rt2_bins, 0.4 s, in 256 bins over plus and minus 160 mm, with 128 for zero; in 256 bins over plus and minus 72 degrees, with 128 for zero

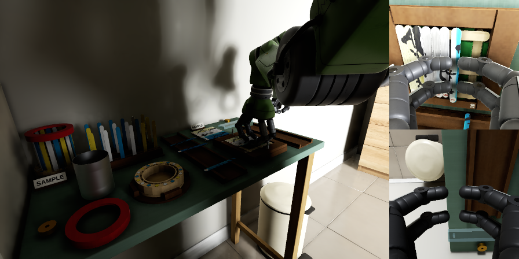R 466 -248 70, 0 0 -100, -2 100 0, 12, tips 18 -14 131, 18 14 130, -18 14 131, -18 -14 130. L 384 -24 27, 12 1 -99, -99 -3 -12, 6, tips 18 11 130, 18 -10 130, -18 -11 130, -18 11 130. Base. Camera -18 440 280, 81 -50 -33, -54 -84 -4

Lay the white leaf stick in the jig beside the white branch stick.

0 128 128 128 128 128 128 231 128 128 128 128 128 128 128 128 128 128 128 128 128 128 123 128 128 128 240 128 131 129 128 124 130 128 124 130 128 133 130 128 128 128
